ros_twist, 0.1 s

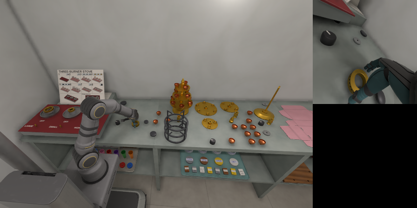R 464 -150 884, 0 0 -100, 99 13 0, 77, tips 13 -6 105, 18 84 105, 3 84 105. Base. Camera -304 -417 1678, 78 9 -61, 8 -100 -4

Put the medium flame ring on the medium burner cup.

twist: {linear: {x: 0.000, y: -0.001, z: -0.008}, angular: {x: 0.00, y: 0.00, z: 0.00}}
gripper: {position: 0.077}
thumb: {thumb_x: 0.000, thumb_y: 0.000, thumb_z: 0.000}
index: {index_x: 0.000, index_y: 0.000, index_z: 0.000}
middle: {middle_x: 0.000, middle_y: 0.000, middle_z: 0.000}
cmd_vel: {linear: {x: 0.000, y: 0.000}, angular: {z: 0.00}}
